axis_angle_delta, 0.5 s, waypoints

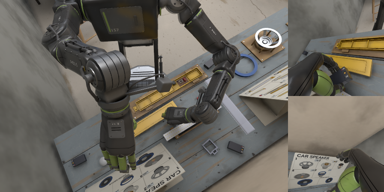R 610 60 462, -1 0 -100, 100 0 -1, 96, tips 15 -12 123, 21 106 124, 4 106 125, -13 107 122, -28 104 102. L 447 202 96, 1 -2 -100, 24 97 -2, 29, tips 15 -24 124, 23 -68 125, 6 -68 125, -10 -43 56, -22 -42 51. Base. Camera 675 134 951, -37 -8 -93, 1 100 -8

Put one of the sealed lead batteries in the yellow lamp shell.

right position: 0.0 0.0 0.0; rotation: -0.11 -0.85 0.52 0.1; thumb: 0.0 0.0 0.0
left position: -12.7 -1.8 -0.9; rotation: -0.01 0.03 -1.00 34.2; gripper: 1.4; thumb: 0.3 -2.8 -1.0; index: -0.1 1.5 -0.4; middle: 0.0 1.3 -0.5; ring: 0.0 0.0 0.0; little: 0.0 0.0 0.0
base: 0.0 0.0 0.0
